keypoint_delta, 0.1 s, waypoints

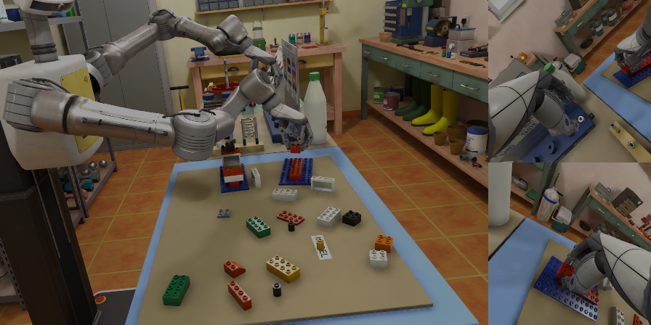R 122 443 1206, -1 100 0, 98 1 -18, 25, tips 16 32 133, 25 73 135, 6 73 135, -11 47 60. L 50 292 1446, 0 100 0, -99 0 17, 44, tips 14 -21 134, 26 -81 135, 7 -81 135, -11 -44 71. Base. Camera 520, -4 37 93, 100 9 0

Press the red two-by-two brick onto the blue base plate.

R505506510517500499489499504t503539482i498477492m500479491r500500500 L500500499505500501496500502t500500500i500499500r500500499 B500501500
